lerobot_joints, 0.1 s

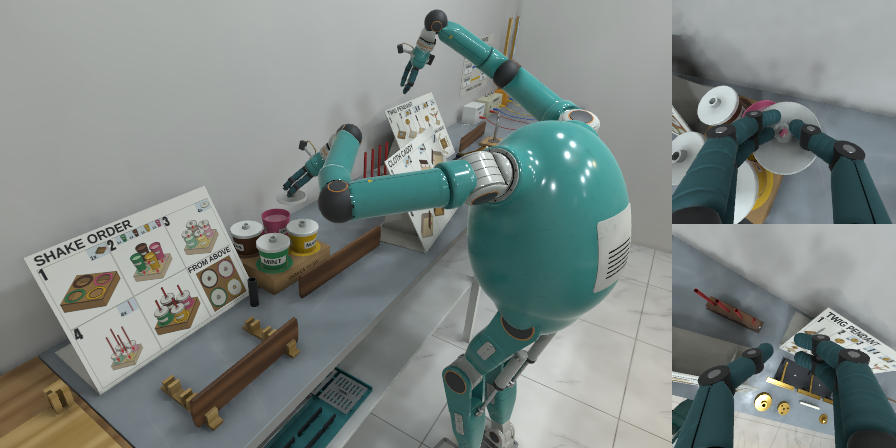R joints 114 44 -52 71 -102 105 -87, 595 -113 393, 43 3 -90, 66 -69 29, 22, tips 0 -21 146, 12 19 146, -12 19 146. L joints 54 77 -30 118 42 -101 157, 517 435 181, 51 50 -70, 51 -83 -22, 11, tips 0 14 145, 12 -11 145, -12 -17 147. Torso joints 468. Base. Camera -508 1096 722, 68 -55 -48, -63 -78 0
{"right_j1.pos": 113.8, "right_j2.pos": 44.5, "right_j3.pos": -51.6, "right_j4.pos": 71.2, "right_j5.pos": -101.9, "right_j6.pos": 105.0, "right_j7.pos": -87.2, "right_grip.pos": 18, "right_thumb_x.pos": 0.0, "right_thumb_y.pos": -20.5, "right_thumb_z.pos": 146.1, "right_index_x.pos": 11.5, "right_index_y.pos": 18.8, "right_index_z.pos": 146.1, "right_middle_x.pos": -11.5, "right_middle_y.pos": 18.9, "right_middle_z.pos": 146.1, "left_j1.pos": 53.9, "left_j2.pos": 77.3, "left_j3.pos": -30.3, "left_j4.pos": 118.1, "left_j5.pos": 42.0, "left_j6.pos": -101.2, "left_j7.pos": 157.4, "left_grip.pos": 9, "left_thumb_x.pos": 0.0, "left_thumb_y.pos": 14.2, "left_thumb_z.pos": 144.7, "left_index_x.pos": 11.5, "left_index_y.pos": -11.4, "left_index_z.pos": 145.2, "left_middle_x.pos": -11.5, "left_middle_y.pos": -17.3, "left_middle_z.pos": 146.8, "t1.pos": 468.1, "forward.pos": 0.0, "left.pos": 0.0, "turn_left.pos": 0.0}

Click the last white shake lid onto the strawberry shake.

{"right_j1.pos": 113.5, "right_j2.pos": 44.4, "right_j3.pos": -51.7, "right_j4.pos": 71.0, "right_j5.pos": -102.0, "right_j6.pos": 104.8, "right_j7.pos": -87.3, "right_grip.pos": 17, "right_thumb_x.pos": 0.0, "right_thumb_y.pos": -20.5, "right_thumb_z.pos": 146.1, "right_index_x.pos": 11.5, "right_index_y.pos": 18.2, "right_index_z.pos": 146.0, "right_middle_x.pos": -11.5, "right_middle_y.pos": 18.3, "right_middle_z.pos": 146.0, "left_j1.pos": 49.6, "left_j2.pos": 81.2, "left_j3.pos": -29.4, "left_j4.pos": 115.6, "left_j5.pos": 42.8, "left_j6.pos": -94.7, "left_j7.pos": 156.2, "left_grip.pos": 0, "left_thumb_x.pos": 0.0, "left_thumb_y.pos": 9.4, "left_thumb_z.pos": 142.8, "left_index_x.pos": 11.5, "left_index_y.pos": -12.1, "left_index_z.pos": 145.4, "left_middle_x.pos": -11.5, "left_middle_y.pos": -10.6, "left_middle_z.pos": 145.0, "t1.pos": 468.7, "forward.pos": 0.0, "left.pos": 0.0, "turn_left.pos": 0.0}
